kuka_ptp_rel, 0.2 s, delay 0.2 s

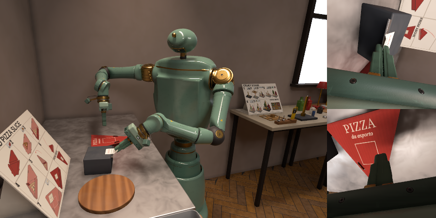R joints 88 76 -91 125 -121 79 67, 419 -300 113, 17 20 -96, -62 -74 -26, 0. L joints 44 11 -51 96 46 -63 -65, 557 -68 87, 54 -61 -57, 38 -43 82, 0. Torso joints 299. Base. Camera 1150 513 506, -83 -49 -27, -52 86 3

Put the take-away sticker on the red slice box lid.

R: PTP_REL {A1 -0.06, A2 -0.03, A3 -0.02, A4 -0.11, A5 0.01, A6 -0.09, A7 -0.04}
L: PTP_REL {A1 0.47, A2 -0.17, A3 0.09, A4 0.42, A5 0.39, A6 -0.97, A7 0.63}
L: GRIP(0.3)
